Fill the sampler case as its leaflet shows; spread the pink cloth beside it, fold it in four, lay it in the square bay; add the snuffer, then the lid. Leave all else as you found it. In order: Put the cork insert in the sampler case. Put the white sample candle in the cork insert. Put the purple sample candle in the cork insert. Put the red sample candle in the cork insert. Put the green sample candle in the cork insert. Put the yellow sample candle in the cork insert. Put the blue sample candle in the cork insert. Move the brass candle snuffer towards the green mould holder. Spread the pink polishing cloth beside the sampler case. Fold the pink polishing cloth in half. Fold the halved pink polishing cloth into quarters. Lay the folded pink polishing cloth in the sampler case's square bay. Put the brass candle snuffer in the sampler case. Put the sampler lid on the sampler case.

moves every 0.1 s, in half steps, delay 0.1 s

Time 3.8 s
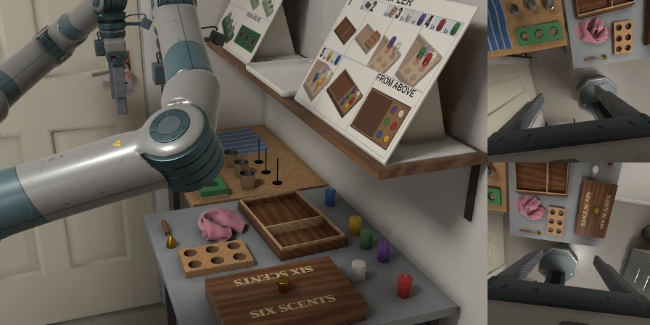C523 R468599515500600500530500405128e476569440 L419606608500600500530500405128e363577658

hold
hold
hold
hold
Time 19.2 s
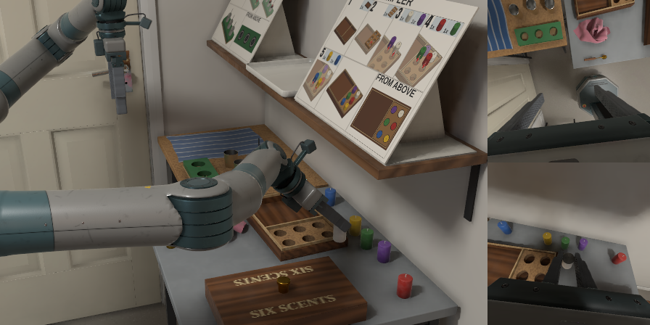C523 R555660547567570526537499407028e481600453 L419606608500600500530500405128e363577658

R477508563
R486506531
R495502510
R498500501
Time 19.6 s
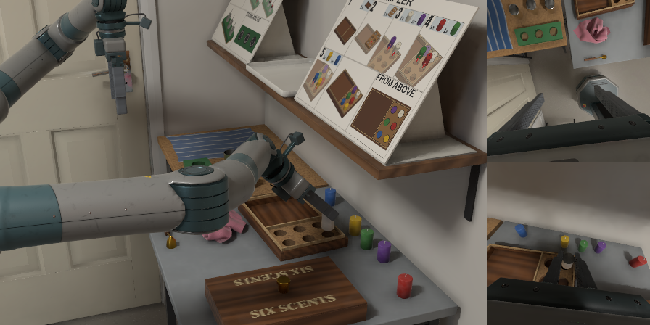C523 R550661563567569526536500407028e479602465 L419606608500600500530500405128e363577658

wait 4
R499498496
hold
hold
R501504498503500510500
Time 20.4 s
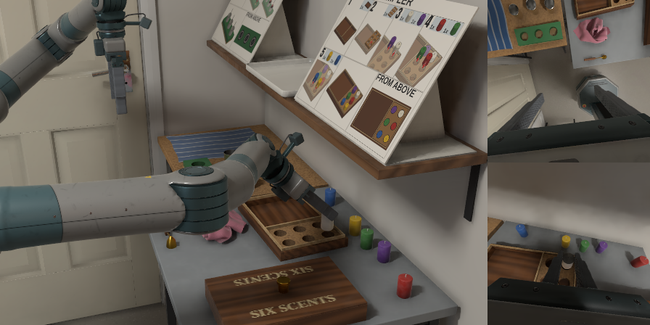C523 R550661563567569526536500407028e479602465 L419606607500600500530500405128e363577658

R506512498506500519500
R510520499509500531500
R510524499512500534500
R510524497
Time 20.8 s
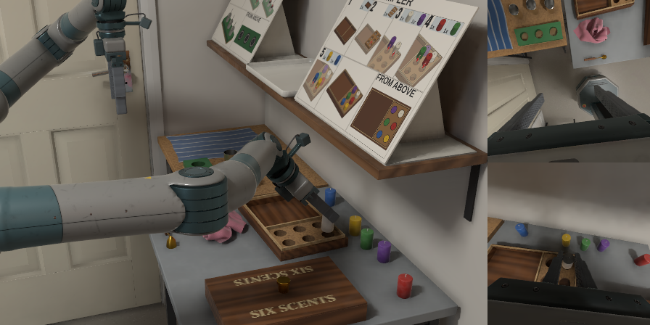C523 R551663563563573527536504407028e478603466 L419606607500600500530500405128e363577658

R507520496505500511500
R503514497498500492500
R498508499494500479500
R492506500491500471500
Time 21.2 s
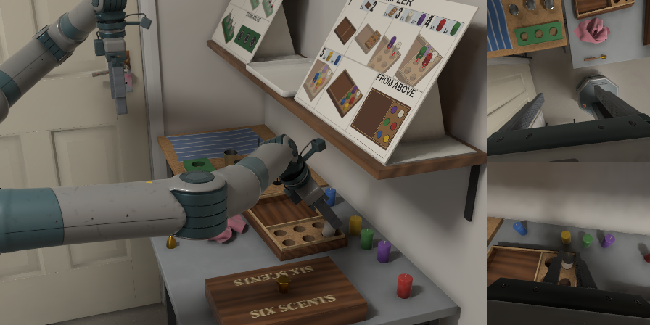C523 R553667563554579530535512407028e478605466 L419606607500600500530500405128e363577658

R490508501491500469500
R491514498493500477500
R492518500
R495514497
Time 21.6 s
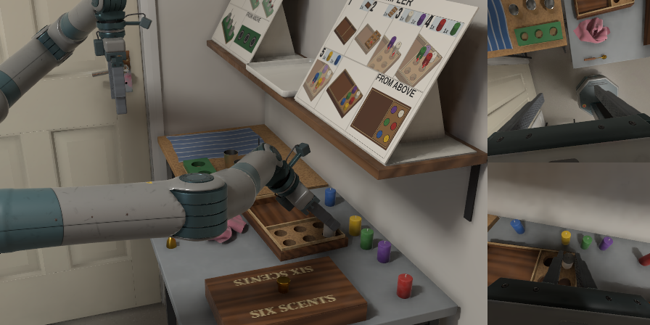C523 R552668563564572527536503407028e478606467 L419606607500600500530500405128e363577658

hold
hold
hold
R497504497500500500515
